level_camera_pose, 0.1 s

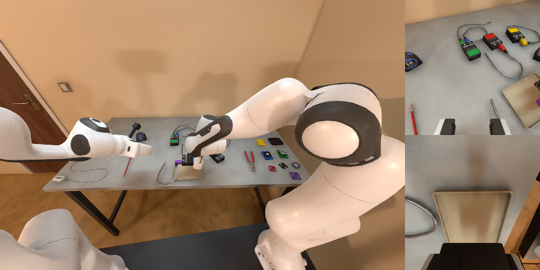R -42 579 527, -28 96 -2, 6 0 -100, 60. L -311 474 528, 29 64 71, 93 -1 -38, 38. Camera 1528, 0 61 79, 100 0 0
R489645382472596498506500400060 L422619382529564571593499462038

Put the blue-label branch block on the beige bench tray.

R489650382472596498506500400050
